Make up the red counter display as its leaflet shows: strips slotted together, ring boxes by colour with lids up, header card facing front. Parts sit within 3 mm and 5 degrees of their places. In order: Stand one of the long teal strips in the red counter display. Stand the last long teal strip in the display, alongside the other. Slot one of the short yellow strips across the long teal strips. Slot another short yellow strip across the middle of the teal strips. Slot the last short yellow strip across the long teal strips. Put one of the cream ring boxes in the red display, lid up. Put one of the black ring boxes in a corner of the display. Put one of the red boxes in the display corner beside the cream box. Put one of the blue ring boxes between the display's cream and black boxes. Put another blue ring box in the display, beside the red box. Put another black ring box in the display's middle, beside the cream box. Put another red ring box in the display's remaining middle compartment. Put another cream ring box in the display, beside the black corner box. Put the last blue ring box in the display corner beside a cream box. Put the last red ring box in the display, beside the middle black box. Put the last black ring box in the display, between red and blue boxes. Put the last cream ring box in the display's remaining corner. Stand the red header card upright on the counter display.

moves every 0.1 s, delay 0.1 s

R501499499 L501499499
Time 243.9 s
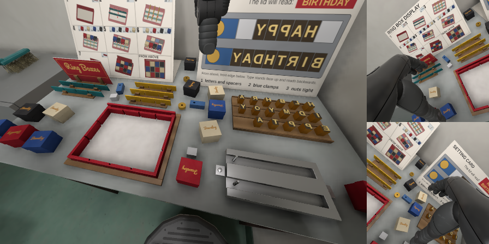C553 R507509294500600500507500600096t515488623i521606624m504606625r487607622l472604602e580488259 L427502288500600500493500400096t515512623i521394624m504394625r487393622l472396602e377511243 E504532

E508499
E526497
E542496
E543496
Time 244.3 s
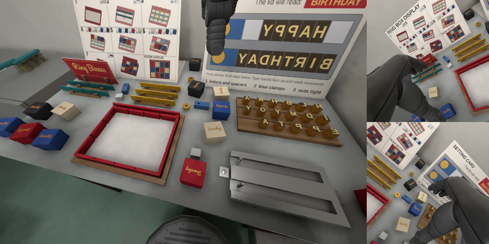C552 R511509293500600499512501599096t515488623i521606624m504606625r487607622l472604602e581488255 L431503292500600500488500401096t515512623i521394624m504394625r487393622l472396602e378511250 E508532

hold
hold
hold
hold
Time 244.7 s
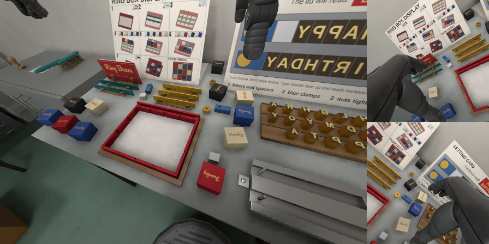C551 R519510291500600499523500597096t515488623i521606624m504606625r487607622l472604602e584488246 L439503300500600500477500403096t515512623i521394624m504394625r487393622l472396602e382512264 E515531

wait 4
Li501500500r500507501l500501500
Li502500500m501500500r500533498l502518507
Lm502500500r502561474l505549500
Li502500500r502554453l507562474
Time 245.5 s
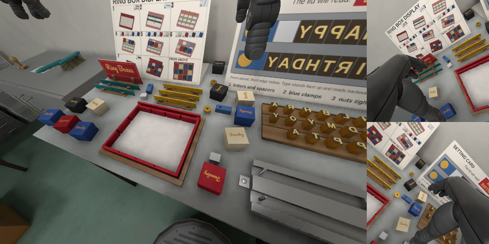C551 R519510291500600499524500597096t515488623i521606624m504606625r487607622l472604602e584488245 L439503300500600500476500403096t515512623i522395624m505394625r487416622l473407607e382512264 E515531

Lr504530452l505543455
Lr502507473l503514462
Lr500501492l501500480
Lr500500495
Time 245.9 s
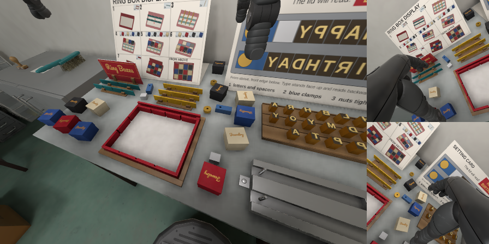C551 R519510291500600499524500597096t515488623i521606624m504606625r487607622l472604602e584488245 L439503300500600500476500403096t515512623i524395624m506394625r490460570l478461565e382512264 E515531

Lr500499496l501500496
Ri501500500r500494501l500499500
Ri502500500m501500500r500467498l502482507
Rm502500500r502439474l505451500
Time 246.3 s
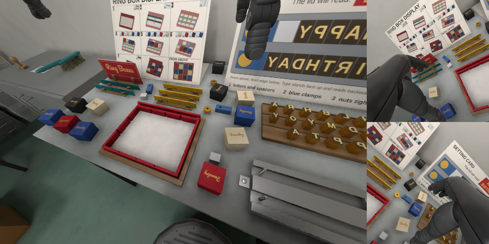C551 R519510291500600499524500597096t515488623i522605624m504606625r487602622l472603603e584488245 L439503300500600500476500403096t515512623i524395624m506394625r490460567l479461559e382512264 E515531

Rm502500500r502445453l507438474
Ri501500500r504470452l505457454
Rr502493474l503486462
Rr500499492l501500481
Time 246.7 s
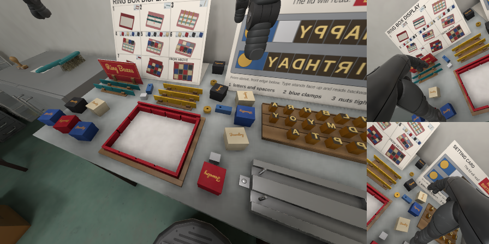C551 R519510291500600499524500597096t515488623i523605624m506606625r490540574l478538571e584488245 L439503300500600500476500403096t515512623i524395624m506394625r490460566l479461559e382512264 E515531

Rr500500495l501501493
R501497498r500501495 L501497498
R500492497501500500500l500500498e499497502 L500491496501500500500e500494498
R500485495e498492502 L500484495e499487497
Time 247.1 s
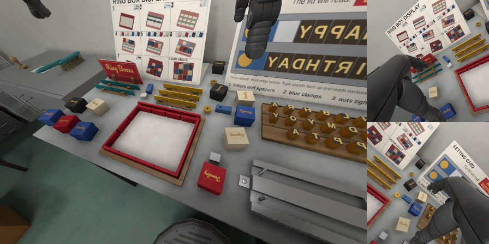C551 R519509291500600500524500597096t515488623i524605624m506606625r490540567l479539560e584488245 L439503300500600500476500403096t515512623i524395624m506394625r490460566l479461559e382512264 E515531

R500478495501500500500e498485500 L500478495e499481496
R500474496e497481498 L500474496501500500500e501478499
R500470497e495479497 L501470497e503476500
R501473499e496479497 L501473499e503477500
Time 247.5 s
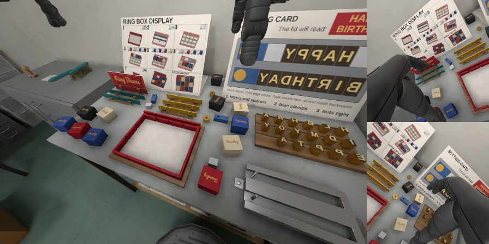C548 R520511297500600501524499597096t515488623i524605624m506606625r490540566l479539559e585494251 L441505305500600501476501403096t515512623i524395624m506394625r490460566l479461559e384516270 E515531

R501476499e497479496 L501475499e502477499
R501477500e498478495 L501477499e501478498
R501476499501500500500e498478494 L501476499e501478498
R501479499e498479495 L501478499e501480498
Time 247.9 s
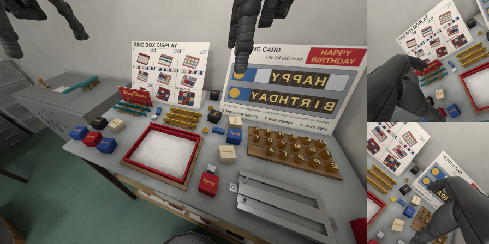C544 R522514304500600501525499597096t515488623i524605624m506606625r490540566l479539559e586499257 L443508313500600501476501403096t515512623i524395624m506394625r490460566l479461559e387520278 E515531

R501479499e498479495 L501478499e501480498
R501478500e497479495 L501477499e501479498
R501477499e497479495 L501477500e501479498
R501478499e497480496 L501478500e502480498
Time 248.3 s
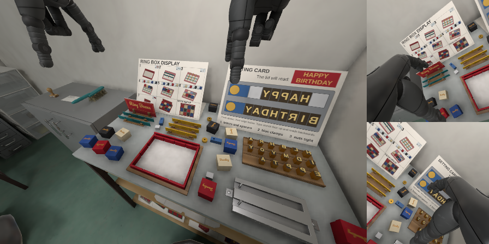C541 R524518312500600501525499597096t515488623i524605624m506606625r490540566l479539559e587502261 L445511321500600501475501403096t515512623i524395624m506394625r490460566l479461559e390523285 E515531

R501479500500500500500e497480496 L501479500e502481499
R502481500e498480496 L501480500e501481498
R502479500e498480496 L502479500500500500500e501480498
R502479500e498480497 L502479500e502480498
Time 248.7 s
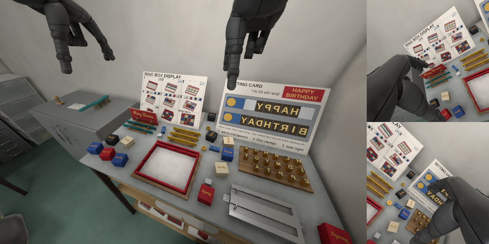C538 R526521318500600501525499597096t515488623i524605624m506606625r490540566l479539559e587505265 L447514327500600501475501403096t515512623i524395624m506394625r490460566l479461559e392526290 E515531

R501479500500500500500e497480497 L502479500499500500500e502480499
R501483500499500500500e498482498 L501483500e500482498
R501488500e500486500 L501488500e498486497
R501495501 L501494501
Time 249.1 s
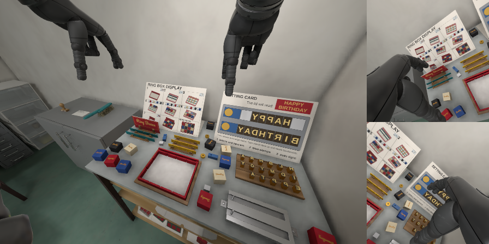C536 R528524323500600500525500597096t515488623i524605624m506606625r490540566l479539559e588507269 L448517333500600500475500403096t515512623i524395624m506394625r490460566l479461559e394529295 E515531

hold
hold
hold
hold
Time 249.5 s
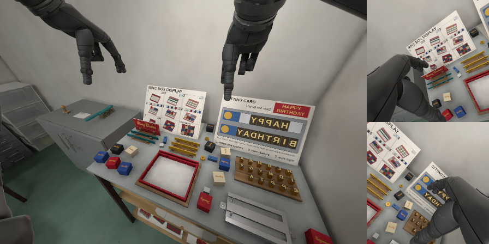C535 R528526325500600500525500597096t515488623i524605624m506606625r490540566l479539559e588508270 L449519334500600500475500403096t515512623i524395624m506394625r490460566l479461559e394529295 E515531

hold
L499506503t500496501i500507501m500504500e495502496
L497516509500501501500t500490501i500513501m500510500
L495527516500502500500t500489501i500514500m500512500
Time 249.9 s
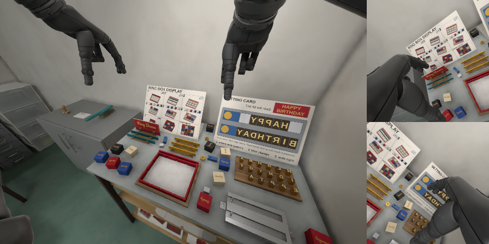C535 R528526325500600500525500597096t515488623i524605624m506606625r490540566l479539559e588508270 L448521336500600500475500403096t515510624i524399625m506396625r490460566l479461559e393529295 E515531

L494534521501502500500t500487500i500511500m500512500
L494538523501502500500t500488500i500512500m500512500
L494539523501502500500t500488500i500513500m500512500
L494538523501503500500t500487500i500512500m500512500
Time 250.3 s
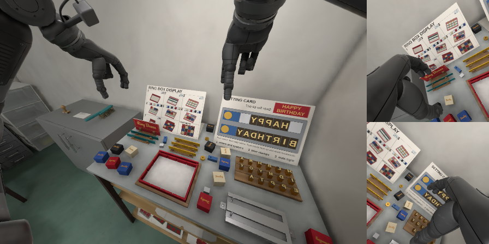C535 R528526325500600500525500597096t515488623i524605624m506606625r490540566l479539559e588508270 L446535344500600500472500404064t515494624i524416625m506412625r490460566l479461559e388537293 E515531

L494538523t500488500i500512500m500512500
L494538523501502499500t500490500i500512500m500512500
L494538523501502499500t500491500i500512500m500512500e491515491
L493539523501502500500t500491500i500505500m500512500e492512491
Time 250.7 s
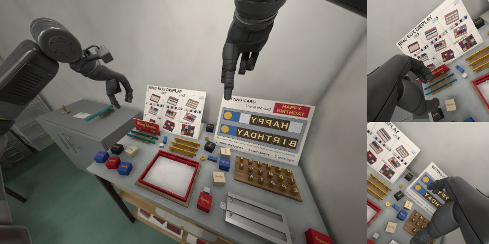C535 R528526325500600500525500597096t515488623i524605624m506606625r490540566l479539559e588508270 L443551354501600501469501405035t515480624i524432625m506428625r490460566l479461559e384545291 E515531

L493538523502502500500t500490500i500505500m500505500
L493538524502503500500t500496500m500505500
L493538523t500496500
L493538523501502500500t500497499i499502499m500502499
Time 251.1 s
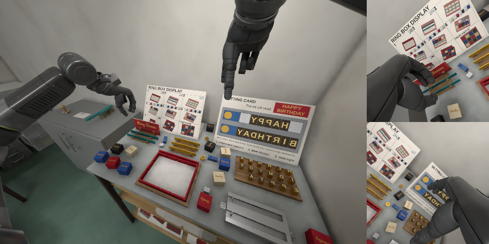C535 R528525325500600500525500597096t515488623i524605624m506606625r490540566l479539559e588508270 L440567364501600502465502406018t515471624i524438626m506437626r490460566l479461559e382550288 E515531

L494538523501502499500t501488496i499506498m500506497r500500497l500500498
L494539524501503499500t500499500i500501500m500501500r500500499l499500500
L494538523t500494498i500503499m500503499r500500499l500500499
L494539523501502500500t501489497i499505498m500505498r500500497l500500498
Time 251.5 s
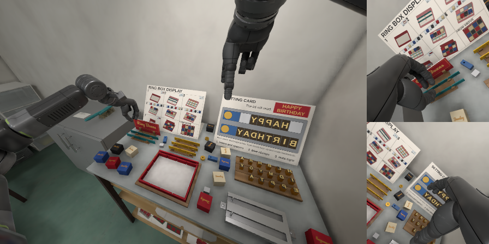C535 R528525325500600500525500597096t515488623i524605624m506606625r490540566l479539559e589508270 L437583374502600503462503407009t516465623i523442625m506440624r490460565l478461559e382555289 E515531

L494539522502503500500t499503501i500497501m500498501r500500501l500500501
L494539521502503500500
L494538519502502500500t499509503e506509507
L496535516501502500500e507508508
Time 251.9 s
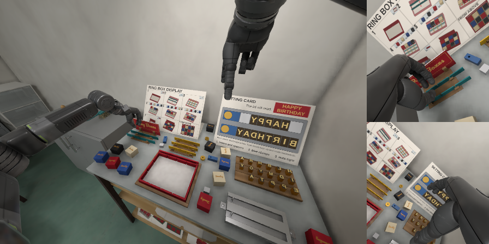C535 R528525325500600500525500597096t515488623i524605624m506606625r490540566l479539559e589508270 L434600383502600504459504409011t515466624i523440625m506439625r490460566l478461559e384560292 E515531

L497531513e507508507
L497529510
L498529508
L499525504
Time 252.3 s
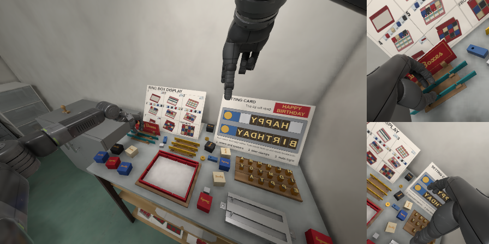C535 R528525325500600500525500597096t515488623i524605624m506606625r490540566l479539559e589508270 L432614389502600504457505410014t515468624i523439626m506439625r490460566l478461560e387563295 E515531

L500519501
L500509500
L501502499
hold
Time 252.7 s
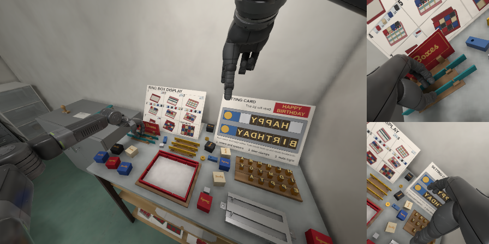C535 R528526325500600500525500597096t515488623i524605624m506606625r490540566l479539559e589508270 L432621390502600504458505410014t515468624i523439626m506439625r490460566l478461560e389566296 E515531

hold
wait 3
L501497498
hold
L501497498
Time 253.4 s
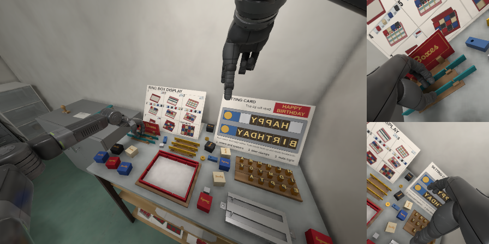C535 R528526325500600500525500597096t515488623i524605624m506606625r490540566l479539559e589508270 L432620390502600505458505410014t515468624i523439626m506439625r490460566l478461560e388566295 E515531

hold
hold
L499508501
L497517504
L498521503
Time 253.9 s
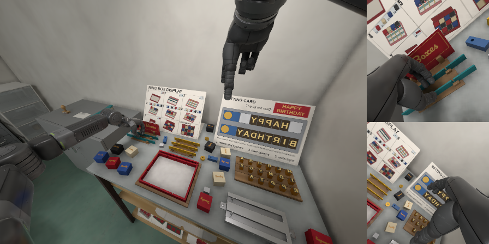C535 R528526325500600500525500597096t515488623i524605624m506606625r490540566l479539559e589508270 L432623390502600504458505410014t515468624i523439626m506439625r490460566l478461560e388567296 E515531

L499517501
L500510499
hold
hold
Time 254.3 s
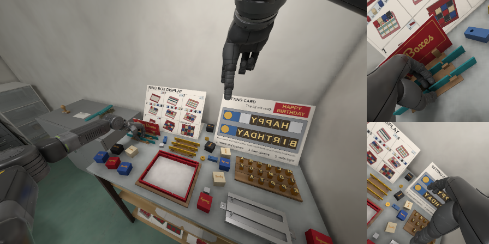C535 R528526325500600500525500597096t515488623i524605624m506606625r490540566l479539559e589508270 L431629391502600504458505410014t515468624i523439626m506439625r490460566l478461560e390569296 E515531

Lt500497500i500503500m500503500
Lt500495500i500505500m500505500
L501499499t500495500i500506500
Lt500495500i500506500m500505500
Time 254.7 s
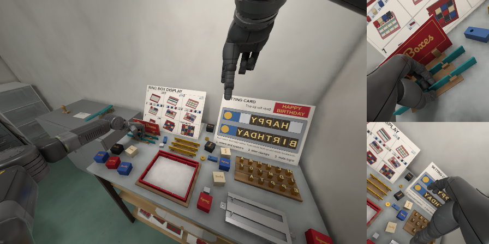C535 R528526325500600500525500597096t515488623i524605624m506606625r490540566l479539559e589508270 L431629391502600504458505410007t515464624i524442626m506442625r490460566l478461560e390569296 E515531

Lt500496500i500506500m500505500
Lt500496500m500505500
Lt500498499i500503499m500500499
Lt501493497i499504498m500501498r500500499l501500499
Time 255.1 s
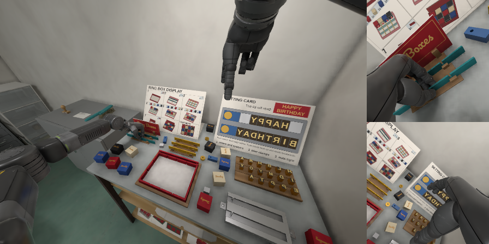C535 R528526325500600500525500597096t515488623i524605624m506606625r490540566l479539559e589508270 L431629391502600505458505410000t515462625i524447626m506447626r490460566l478461560e390570296 E515531

Lt501488495i498505497m500503497r500500497l501500497
Lt501488496i498506497m500504498
L501496499r500500497l501500497
L501485499t501490497i499507498r500500497l501500498
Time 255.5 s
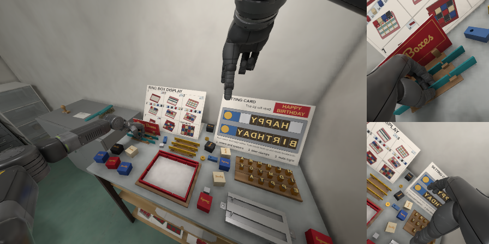C535 R528526325500600500525500597096t515488623i524605624m506606625r490540566l479539559e589508270 L431629391502600504458505410000t515460624i524446626m506447624r490460563l479461557e390570296 E515531

L502472498l500500498
L507460492r500500497l500500498
L515457485e492483494
L525464474r499500497l500499498
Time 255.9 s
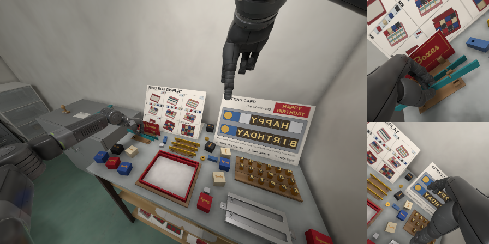C535 R528526325501600500525500597096t515488623i524605624m506606625r490540566l479539559e589508270 L433618389502600505458505410000t515461624i524447626m506446625r491460560l479461554e389567295 E515531

L534477466
L539487460
L541491460r500499499l500499498
L541494459
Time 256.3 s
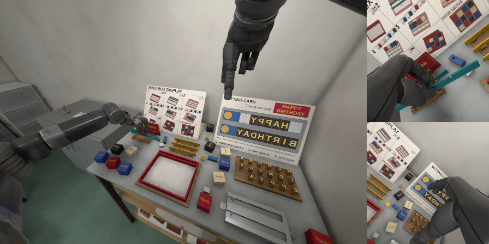C535 R528525325500600500525500597096t515488623i524605624m506606625r490540566l479539559e589508270 L446609377502600505458505410000t515461624i524447626m506446625r490460558l478460552e385562292 E515531

L541497460
L541498460r500499499
L541500459e507500508
L540502459
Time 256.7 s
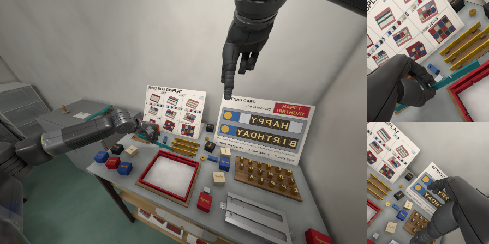C535 R528526325500600500525500597096t515488623i524605624m506606625r490540566l479539559e588508270 L463608361502600505458505410000t515461624i524447626m506446625r490459557l478459551e385563292 E515531

L540504460t502489496r500498499l500499500
L538507463
L533509467
L528515472
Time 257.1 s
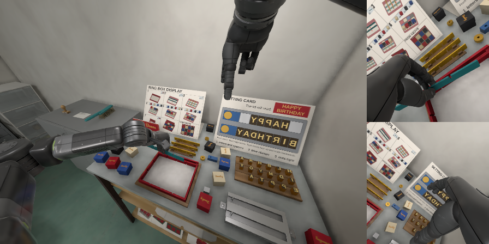C535 R528525325500600500525500597096t515488623i524605624m506606625r490540566l479539559e588508270 L478611346502600505458505410000t515460624i524447626m506446625r490457556l478458551e390564297 E515531

L523520477
R501499498 L514523485
L506522493e504508502
L502514497
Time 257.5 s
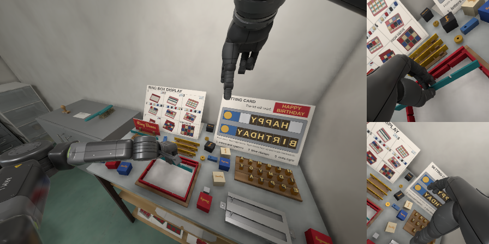C535 R528525325500600500525500597096t515488623i524605624m506606625r490540566l479539559e588508270 L485619338502600505458505410000t515460624i524447626m506446625r490457556l478458551e395570302 E515531

L501504499
R501499498500500501500
hold
hold
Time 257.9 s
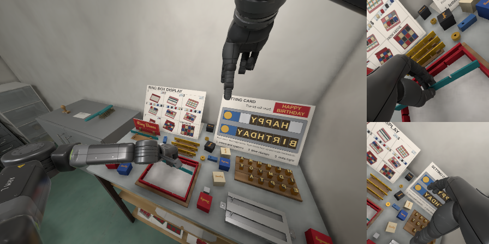C535 R528525325500600500525500597096t515488623i524605624m506606625r490540566l479539559e588508270 L486622338502600504458505410000t515460624i524447626m506446625r490457556l478458551e396571302 E515531

L500500497502497499500
L501502496504494499500
L501502495504493499500
L501502495504494499500
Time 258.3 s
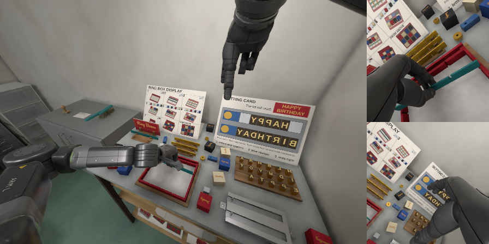C535 R528525325500600500525500597096t515488623i524605624m506606625r490540566l479539559e588508270 L486623337503600508462508408000t515460624i524447626m506446625r490457556l478458551e396572302 E515531

L501502497503496499500
L501502498
L501501500
L502500500
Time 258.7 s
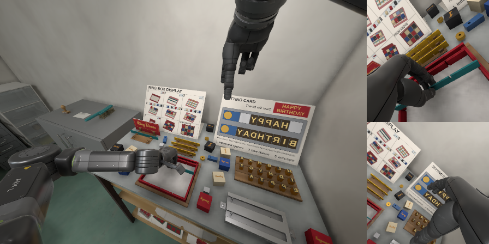C535 R528525325500600500525500597096t515488623i524605624m506606625r490540566l479539559e588508270 L486624337503599511467511406000t515460624i524447626m506446625r490457556l478458551e397574302 E515531

L502500501
L502500501
L500500499
R501499499 L499500498
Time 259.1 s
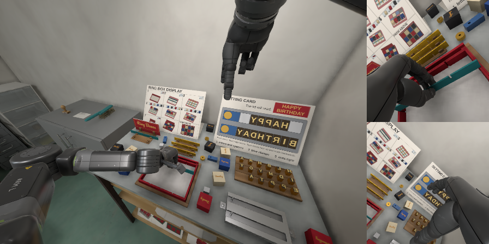C535 R528525325500600500525500597096t515488623i524605624m506606625r490540566l479539559e588508270 L486624338503599511467511406000t515460624i524447626m506446625r490457556l478458551e397574302 E515531

L498500497
L499500497
L501500498
L502500499
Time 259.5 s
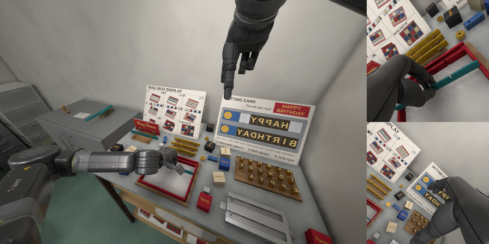C535 R528525325500600500525500597096t515488623i524605624m506606625r490540566l479539559e588508270 L485625337503599511467511406000t515460624i524447626m506446625r490457556l478458551e396574302 E515531

L503500500t502490497m500505498
L502501500
L501501500
L500501499
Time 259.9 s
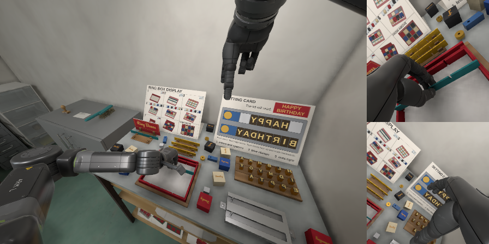C535 R528525325500600500525500597096t515488623i524605624m506606625r490540566l479539559e588508270 L486625337503599511467511406000t515461624i524447626m507446625r490457556l478458551e397575302 E515531

hold
hold
hold
L501502498
L501506498
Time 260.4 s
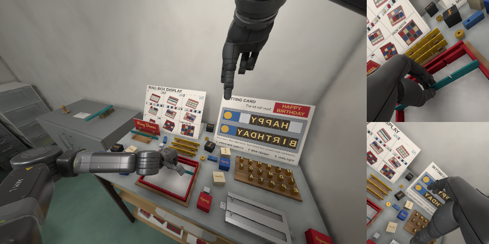C535 R528525325500600500525500597096t515488623i524605624m506606625r490540566l479539559e588508270 L486626337503599511467511406000t515461624i524447626m507446625r490457556l478458551e397575302 E515531

L501508498
L500507499t502492497i498504498m499504498
L500504499t501497499i499502499m500501499
Lt500501500i500499500m500499500
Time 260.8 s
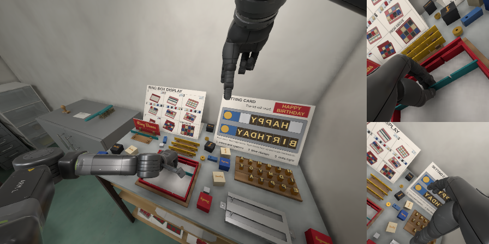C535 R528525325500600500525500597096t515488623i524605624m506606625r490540566l479539559e588508270 L486629337503599511467511406000t515461624i524447626m506446625r490457556l478458551e397576302 E515531

Lt500501500i501499500
Lt500502500i500498500m500498500
Lt500502500i500498500m500497500
Lt500506500i500493500m500494500r500501501l500501501
L501499499t500505500i500493500r500501502
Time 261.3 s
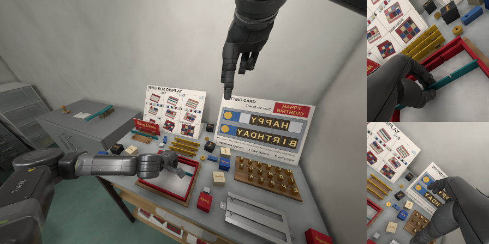C535 R528525325500600500525500597096t515488623i524605624m506606625r490540566l479539559e588508270 L486629337503599511467511406005t515464624i524444626m507443625r490457556l478458551e397577301 E515531

Lr500502506l500501504
Lr500501504l501502506
L501496499r500501507
L501485499r500501505l500500503
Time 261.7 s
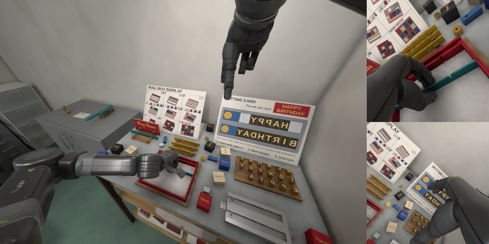C535 R528525325500600500525500597096t515488623i524605624m506606625r490540566l479539559e588508270 L486629337503599511467511406014t515468624i524438626m507439625r490459561l478460556e397577302 E515531

L500471500r500501503l500500502
L494459506r500500502e493477500
L486457514
L476464526502501499500i500501500l501500501
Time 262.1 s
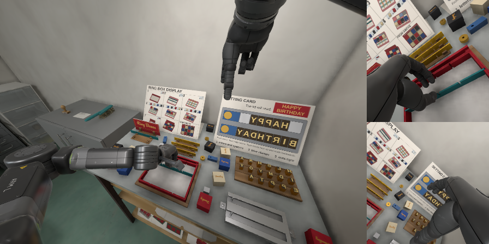C535 R528526325500600500525500597096t515488623i524605624m506606625r490540566l479539559e588508270 L483616340503599511467512406014t515468624i524438626m507439625r490460566l478460559e394569301 E515531

L468477534504501498500
L462487539506502497500
L460492541508502497500
L461495541508502497500
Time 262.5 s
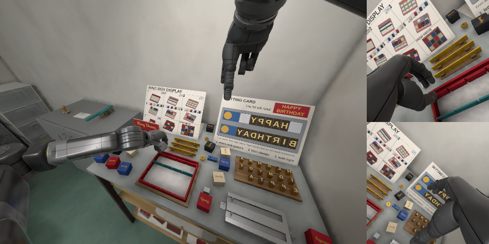C535 R528526325500600500525500597096t515488623i524605624m506606625r490540566l479539559e589508270 L471610353506598516465518408014t515468624i524439626m507439625r490459566l479460559e387566294 E515531

L461496541507502497500
L461498541507502497500
L461500541507502497500
L460502541508503497500
